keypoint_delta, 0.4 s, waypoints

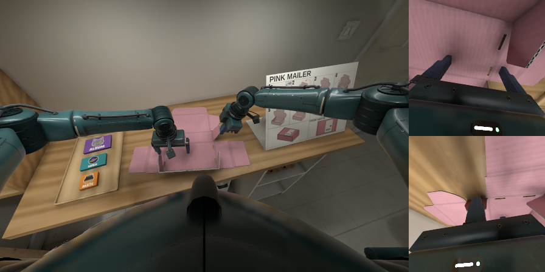R 74 487 439, -34 93 12, 8 15 -99, 0. L -129 517 356, -1 99 12, -100 0 -5, 109. Base. Head 0 50. Camera 533, 0 76 65, 100 0 0

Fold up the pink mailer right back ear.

R435530511490499481490496481 L500517500495499499504501500 B500500500 E501499
